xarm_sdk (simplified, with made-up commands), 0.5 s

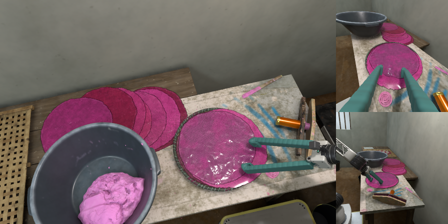R 483 108 65, 39 56 -73, 82 -57 0, 94. Camera 171 439 1134, 49 -2 -87, -20 -98 -9
arm.set_servo_cartesian([482.5, 107.9, 65.2, -179.9, -43.4, 55.1])
arm.set_gripper_position(421)

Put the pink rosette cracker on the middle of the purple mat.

arm.set_servo_cartesian([454.0, 74.1, 98.6, -179.1, -49.8, 59.7])
arm.set_gripper_position(341)
